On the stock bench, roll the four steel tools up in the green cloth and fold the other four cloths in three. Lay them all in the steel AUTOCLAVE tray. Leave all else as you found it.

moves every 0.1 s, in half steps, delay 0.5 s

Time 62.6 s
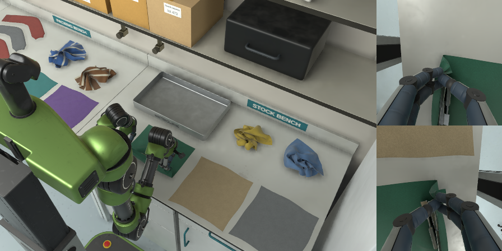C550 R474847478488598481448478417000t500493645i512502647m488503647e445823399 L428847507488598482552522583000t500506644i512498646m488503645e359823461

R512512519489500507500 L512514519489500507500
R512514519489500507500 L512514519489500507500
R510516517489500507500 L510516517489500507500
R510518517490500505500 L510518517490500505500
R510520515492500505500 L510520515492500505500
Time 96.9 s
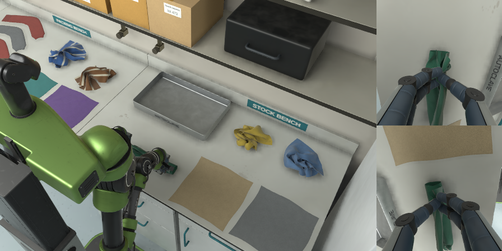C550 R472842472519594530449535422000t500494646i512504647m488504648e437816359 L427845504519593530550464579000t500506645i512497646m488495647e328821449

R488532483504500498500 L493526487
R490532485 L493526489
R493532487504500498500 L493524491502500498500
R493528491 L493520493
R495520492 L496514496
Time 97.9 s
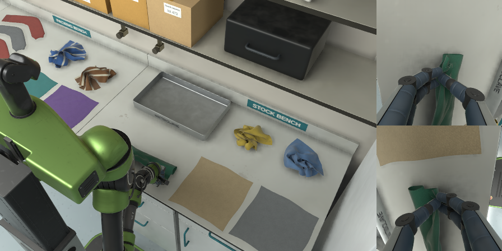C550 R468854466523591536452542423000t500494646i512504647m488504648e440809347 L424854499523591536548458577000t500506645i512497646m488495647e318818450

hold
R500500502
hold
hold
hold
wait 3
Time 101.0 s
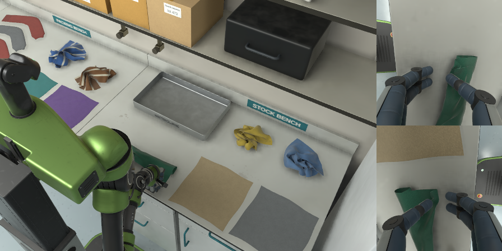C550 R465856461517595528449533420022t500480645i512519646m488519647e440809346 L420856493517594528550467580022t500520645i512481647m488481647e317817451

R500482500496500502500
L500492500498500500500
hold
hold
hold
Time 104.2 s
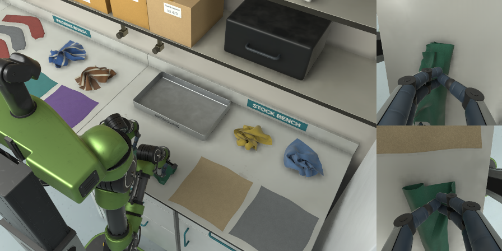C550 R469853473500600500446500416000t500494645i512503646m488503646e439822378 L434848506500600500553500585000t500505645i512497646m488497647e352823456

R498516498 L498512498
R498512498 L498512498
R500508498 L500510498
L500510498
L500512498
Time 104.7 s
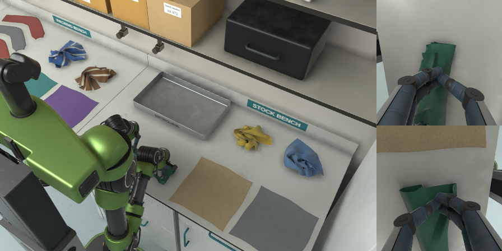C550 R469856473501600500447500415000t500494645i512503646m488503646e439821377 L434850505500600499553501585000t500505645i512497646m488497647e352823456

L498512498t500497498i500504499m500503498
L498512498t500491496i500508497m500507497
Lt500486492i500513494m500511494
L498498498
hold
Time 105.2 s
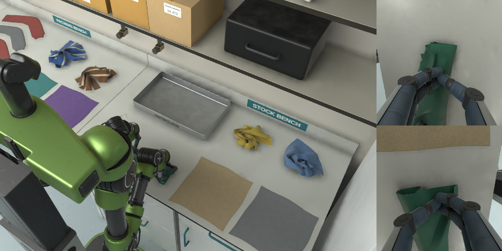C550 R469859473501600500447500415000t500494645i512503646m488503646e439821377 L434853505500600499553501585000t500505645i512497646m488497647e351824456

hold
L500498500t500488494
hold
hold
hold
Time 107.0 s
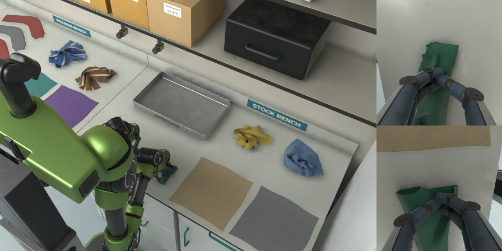C550 R469859473501600500447500415000t500494645i512503646m488503646e439821377 L434854505500600499553501585000t500503643i512499645m488499645e350824456

R490502485 L490506485i500510495
R490502485t500502499i500498499m500497499 L488506485
R490502485t500505497i500496498m500495498 L488506485
R490500485t500507496i500494497m500493497 L490504485
R490500485t500507497 L490506485
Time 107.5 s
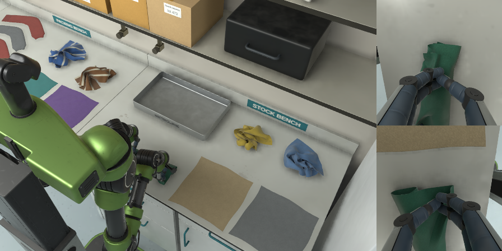C550 R468859471501600500447500415000t500494645i512503646m488503646e438821375 L433854503500600500554500584000t500503643i512499645m488499645e349823455

R488502485 L490508485
R491502487i500495498 L490510485
R491502487 L490510485
R490500485 L488510483
R490502485 L488510483
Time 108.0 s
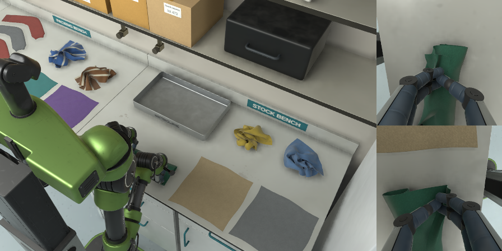C550 R467859468501600500447500415000t500495644i512502646m488502646e438820371 L431855501500600500554500584000t500503643i512499645m488499645e346823454

R490502485 L488508481
R490502485 L488506481
R490500485 L486504479
R490500485 L486502477
R490500485 L486502477
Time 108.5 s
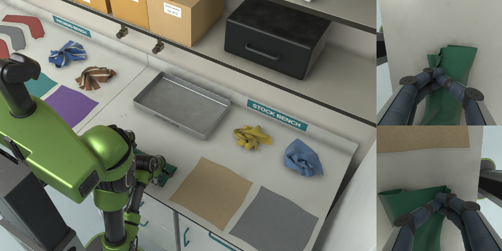C550 R465860466501600500447500415000t500495644i512502646m488501646e438819368 L429857498500600500554500584000t500503643i512499645m488499645e343823453

R490502485 L486500477
R490500485 L486502477
R490500485 L486502477
R490500485 L486502477
R490500485 L486500479
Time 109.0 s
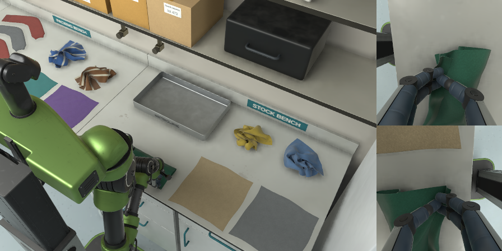C550 R463860463501600500447500415000t500495644i512502646m488501646e438818364 L427858494500600500554500584000t500503643i512499645m488499645e338823451

R491500487 L486502479
R493500489 L488502485
L493500491
hold
hold
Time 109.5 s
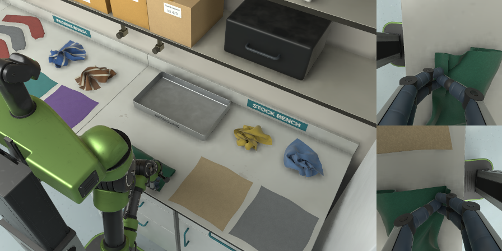C550 R461860460501600500447500415000t500495644i512502646m488501646e438816361 L424859489500600500554500584000t500503643i512499645m488499645e334822451

L500500498
hold
hold
R498490500498500502500 L500490500
R500478502 L500480502498498500500
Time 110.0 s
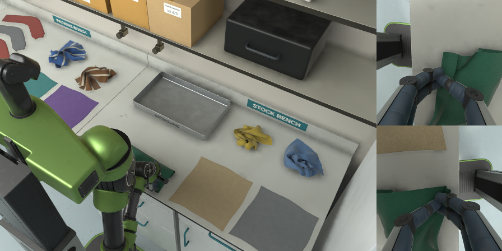C550 R461860459501600500447500415000t500495644i512502646m488501646e438816359 L423859488500600500554500584000t500503643i512499645m488499645e332822451

R503464508496502502500 L502470504
R505460512 L503464506498498500500
R503468512 L503472506
Lt500493497i500505497m500505498
R500492502 Lt500500501i500499500m500500501
Lt500501500i500499500m500499500
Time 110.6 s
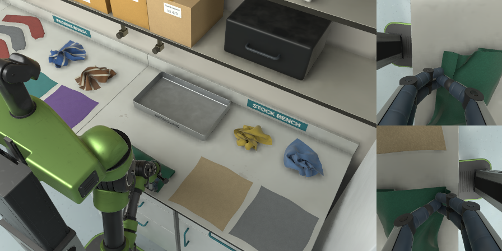C550 R461859459500600500447500415000t500495644i512502646m488501646e438816360 L423858488500600500554500584000t500503643i512499645m488499645e333822451

Rm500496498 Li500499500m500499500
Rt500501500i500499500m500500499
Lm500501500
Rt500501500 L500498500m500501500
R501490512500500502500t500494501i500506501m500506501 L507490505498500502500t500507502i500493502m500493502
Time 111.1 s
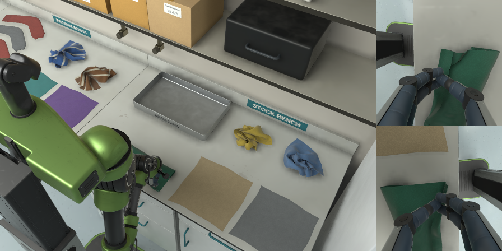C550 R461853461499600498446498416000t500495644i512502646m488501646e438818364 L424853489500600499553501585000t500504644i512498646m488498646e335822451

R505480526500498502500t500477502i500524502m500524503 L513480513t500525503i500475503m500475503
R506474542t500463501i500538501m500538501 L522474522t500538502i500462501m500461501
R509474547t500469500i500531500m500531500 L529474527t500532500i500469500m500469500
R509480551t500479498i500523498m500523498 L531480531t500521498i500477498m500478498
R511484553t500491499 L532486533t500508498i500489498
R512490555 L532492535
R514494555 L532496535t500501500
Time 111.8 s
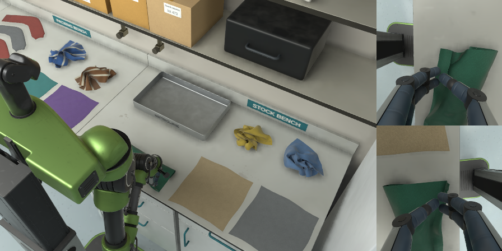C550 R462852463499600498447498415017t500481647i512515648m488515648e439819369 L425851490499600498553502585018t500519647i512484648m488484648e339823452

R514498555 L530498537
R515500553 L528500535
R515502547 L525502532
R512502539 L521502526
R509500525 L514502517
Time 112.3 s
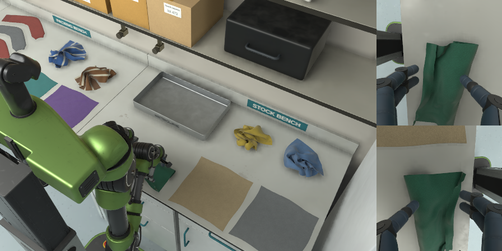C550 R464848472498600498447497415072t500455646i512544647m488544647e441822379 L430848495499600498553502585073t500546645i512455647m488456647e346823454

hold
R500498504
hold
hold
hold
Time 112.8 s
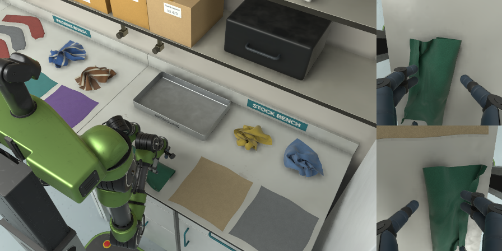C550 R467849483498600498447497415074t500454646i512545646m488545647e442823390 L436849502498600498553503585074t500546645i512455646m488455647e353823457

R498506496t500498500i500502500m500502500 L498504498t500501500i500499500m500499500
R495512492 L498512496
R493520489 L495518494
R493524487502500498500 L495524492
R493526491 L495526494
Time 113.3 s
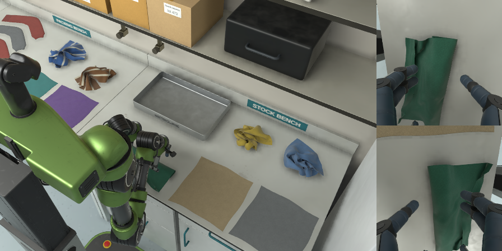C550 R467849484498600498447498415074t500454646i512545646m488545647e443823392 L437849503499600498553502585074t500546645i512455646m488455647e354823457

R495528492 L497528494502502498500
R495528494 L498528496
R498530496 L498528498
R498526498 L498526498500500500500
R498524498 L498522498
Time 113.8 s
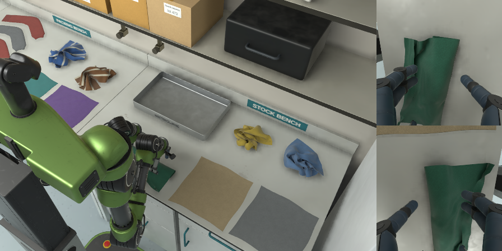C550 R467852483499600499447498415077t500453646i512547646m488546647e442823389 L437852503499600498553502585076t500547645i512454646m488454647e353823457

hold
R500508498
hold
R500500498500502500500 L500500500
hold
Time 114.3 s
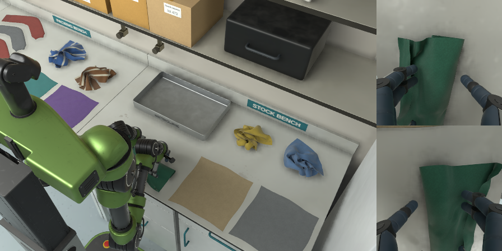C550 R466857482499600499447499415077t500453646i512547646m488547647e442823386 L436858503499600499554502584076t500547645i512454646m488454647e351824456

hold
hold
Rt500504500i500496500m500496500 Lt500496500i500504500m500504500
R498498500500498500500i500495500m500495500 L498498498t500495500i500505500
Rt500504500i500495500m500495500 Lt500495500i500505500m500505500
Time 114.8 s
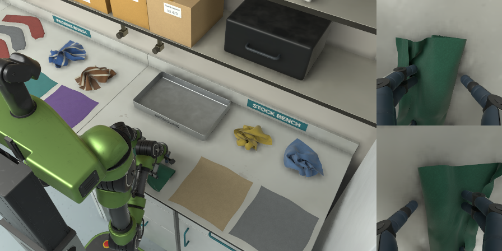C550 R466859482499600499447499415077t500453646i512547646m488547647e442823386 L436859503499600499554502584076t500547645i512454646m488454647e350824456

Rt500504500i500495500m500495500 Lt500495500i500505500m500505500
R498498498t500505500i500495500m500495500 Lt500495500i500505500m500505500
Rt500505500i500495500m500495500 Lt500495500i500505500m500505500
Rt500505500i500495500m500495500 Lt500495500i500505500m500505500
Rt500505500i500495500m500495500 Lt500495500i500505500m500505500
Rt500505500i500495500m500495500 Lt500495500i500505500m500505500
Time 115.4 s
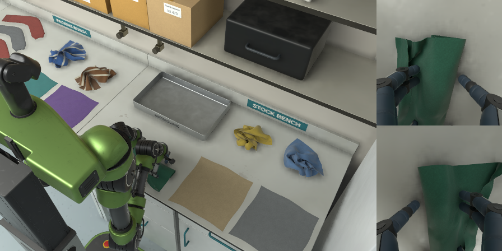C550 R466859483499600499447498415069t500456646i512542646m488542647e442823386 L436859503499600499554502584067t500543645i512459646m488458647e350824456

Rt500505500i500495500m500495500 Lt500495500i500505500m500505500
Rt500505500i500495500m500495500 Lt500495500i500505500m500506500
Rt500506500i500495500m500495500 Lt500495500i500505500m500506500
Rt500506500i500495500m500495500 Lt500495500i500505500m500506500
Rt500506500i500495500m500495500 Lt500495500i500505500m500506499
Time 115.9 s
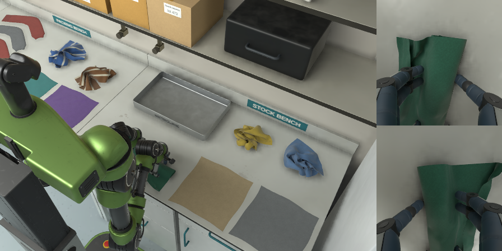C550 R466859483499600499447498415054t500464646i512535647m488535647e442823386 L436859503499600499554502584053t500535646i512466646m488465647e350824456

Rt500506500i500495500m500495500 Lt500499500i500505500m500507499
Rt500506500i500495500m500495500 Li500506500m500502499
Rt500501499i500495500m500495500
Ri500494500m500494500 Lt500498499i500506499
Rm500494499 Li500507499
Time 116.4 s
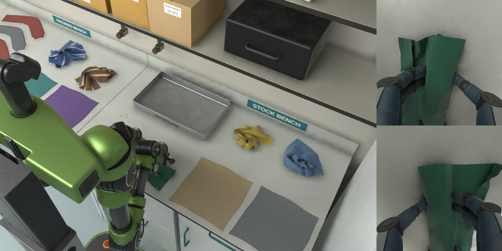C550 R466859483499600499447498415041t500471646i512529647m488528647e442823386 L436859503499600499554502584044t500532646i512471647m488470647e350824456

Ri500493499m500493499 Lt500495499i500504499m500503500
Rt500501500i500493499m500493499 Lt500491498i500507498m500506499
Ri500493499 Lt500486497i500510497m500509498
Rt500501500i500494500m500494500
Ri500494500m500494500
Ri500494500m500494500
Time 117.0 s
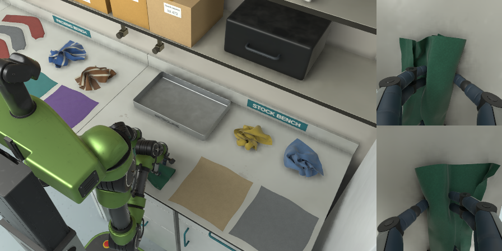C550 R466859482499600499447498415035t500472646i512524647m488524647e442823386 L436859503499600499554502584045t500534646i512472647m488471647e350823456

Rt500501500i500493499m500492499
Ri500493499m500492499
Ri500493499m500492499
Ri500493499m500492498
Rt500502499i500493499m500491498
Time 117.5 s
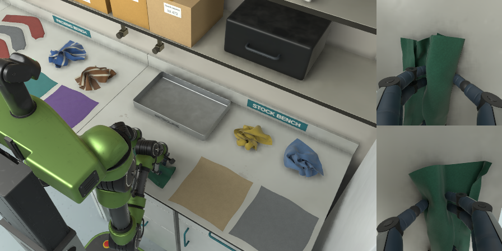C550 R466859483499600499447499415031t500471646i512518647m488520648e442823386 L436859503499600499553502584042t500532645i512472647m488473647e350824456

Rt500502499i500492499m500496498
Rt500502499i500492499
Rt500501500i500497499m500497499
Rt500506499i500494497m500494498
Rt500511498i500492496m500491497
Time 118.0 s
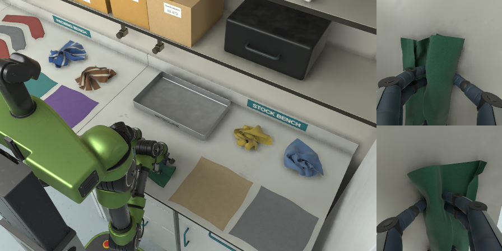C550 R466859482499600499447499415028t500468646i512513648m488515648e442823386 L436859503499600499553502585042t500532645i512472647m488473647e350823456

Rt500514497i500489495m500489496
hold
Ri500490496
hold
hold
hold
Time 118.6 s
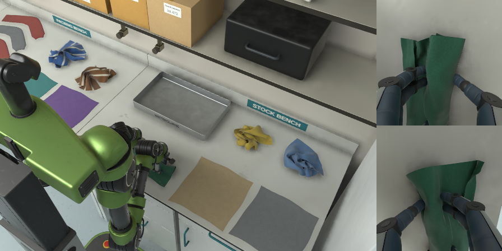C550 R466859482499600499447498415026t500467646i512510647m488512647e442823386 L436859503499600499553502585042t500532645i512472647m488473646e350824456

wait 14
R500494498 L500492498
R500486500 L500484498
R500478502 L500476500
R500470502 L500470502
R502468504t500509498i500494498m500492498 L502468504t500490498i500511498m500506499
R503466506t500506499i500495499m500495499 L503466506t500496500i500506500m500503500
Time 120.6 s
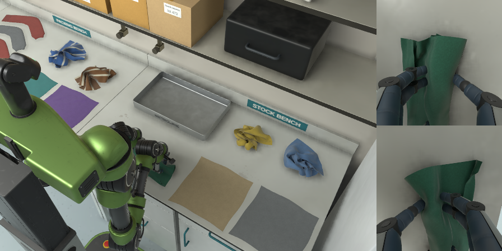C550 R466859483499600499447499415027t500467646i512509647m488512647e442823386 L436859503499600499553502585041t500531645i512472647m488474646e351824456

R505466510t500504499i500495499m500496499 L505466508i500503500
R505466510t500504499m500496499 L505466510t500498500i500503500m500503500
R505468510i500496499 L507466509t500501501i500501501m500501501
R505474506t500503500i500497500m500497500 Lt500499501i500502501m500502501
Ri500497500 L502486504t500499502i500502501m500503501
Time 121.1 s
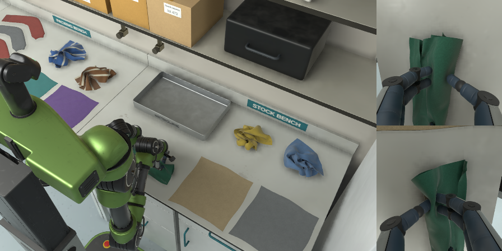C550 R467854483499600499447498415004t500480643i512500643m488501644e442823387 L437854503499600499554502584023t500521643i512481645m488480645e352824456

Rt500504499i500496499m500497500 Lt500497501i500504501
Rm500496499 Lt500496500i500504500m500504500
R498498500t500505498i500495498 L498498498t500495500i500505500m500505500
Lt500495500i500506500m500505500
R498498498 Lt500495500i500505500m500505500
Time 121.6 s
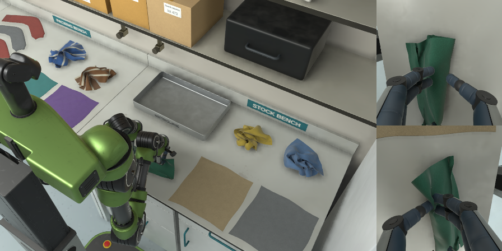C550 R468848485499600499447498415000t500483643i512497644m488498643e443823392 L438848505499600499554502584021t500521645i512484646m488482646e355823458

Rm500497499 Lt500495500i500505500m500505500
Lt500495500i500505500m500505500
Rt500506498 Lt500495500m500505500
R500504498 Lt500495500m500505500
R498510496 Lt500499499i500502499m500501499
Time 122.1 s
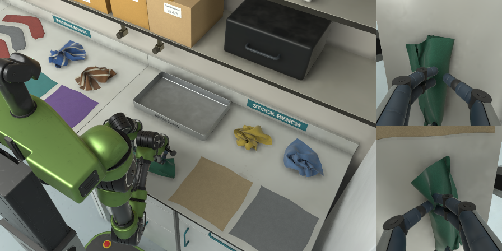C550 R468848485499600499447498415000t500483643i512496644m488496644e443823392 L438848505499600499554502584008t500515645i512490647m488488647e356823458

R497518494 Lt500495498i500505498m500504498
R497522492 Lt500491496i500508497m500507497
R497524492 Lt500490495i500508496m500508497
R497524492 Lt500495498i500504498m500504499
R497524492 Lt500499500i500501499m500500501
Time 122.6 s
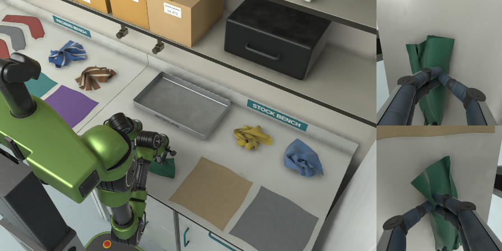C550 R468848485499600499447498415000t500483643i512496644m488496644e443823392 L438848505499600499554502584000t500507645i512495647m488495647e356823458

R497522492 Li500501500m500500501
R497516494 Lt500499500m500501500
Lm500501499
R498504498
Lm500501499
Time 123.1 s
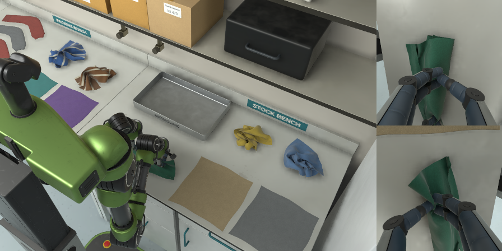C550 R468853484499600499447498415000t500483643i512496644m488496644e442823389 L438848505499600499554502584000t500505644i512497646m488497646e356823458

hold
hold
hold
Ri500496499
Rt500502500i500505501m500505501
